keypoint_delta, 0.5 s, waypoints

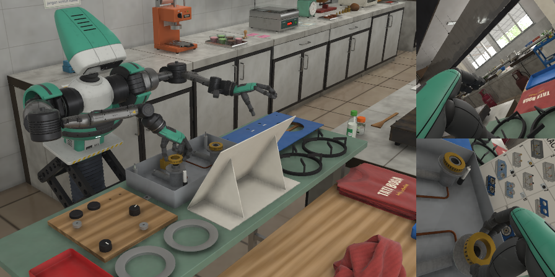R -122 748 1556, 0 100 0, 99 0 16, 47, tips 15 15 125, 24 76 126, 6 78 125, -10 43 56, -22 42 51. L 225 649 1849, 68 71 -19, -68 71 18, 96, tips 15 12 123, 21 -106 124, 4 -106 125, -13 -107 122, -28 -104 102. Base. Camera 872, 0 40 92, 100 0 0

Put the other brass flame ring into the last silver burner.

R500507499515501503486501499t501515498i500493499m500493499r500499500l501500500 L500500500i500500500m500500500 B500500500
